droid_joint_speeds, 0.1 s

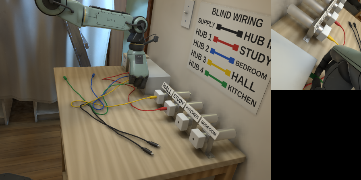R joints -3 33 50 -13 -85 97, 683 13 882, 2 41 -91, -4 -91 -41, 0, tips 22 44 127, 25 67 130, 8 54 76, -14 52 67. Torso joints 827. Base. Camera 314 -866 1315, 35 83 -44, 94 -34 11

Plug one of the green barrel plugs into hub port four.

[-0.01, 0.16, -0.28, 0.00, 0.11, 0.04, 1.00, 0.000, 0.000, 0.000, 0.000, 0.000, 0.000, 0.000, 0.000, 0.000, 0.000, 0.000, 0.000, 0.000, 0.000, 0.000, 0.00]
